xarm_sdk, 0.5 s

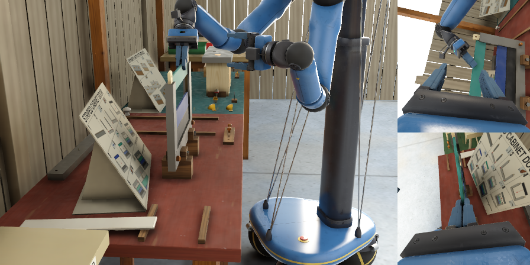R 599 289 324, 18 62 -77, 96 -27 1, 7. L 457 393 379, 63 -77 0, 0 0 -100, 76. Base. Camera 789 1729 555, -16 -94 -30, -99 17 -1
right.set_servo_cartesian([599.4, 288.8, 323.9, 179.5, -39.8, 74.9])
right.set_gripper_position(61)
left.set_servo_cartesian([456.5, 393.4, 378.9, -90.1, 0.0, -140.6])
left.set_gripper_position(691)
base.move(0.0, 0.0, 0.0)

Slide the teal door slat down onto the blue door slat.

right.set_servo_cartesian([598.8, 289.1, 266.6, 179.5, -39.8, 74.8])
right.set_gripper_position(0)
left.set_servo_cartesian([456.5, 393.4, 378.9, -90.1, 0.1, -140.5])
base.move(0.1, -0.2, 0.0)
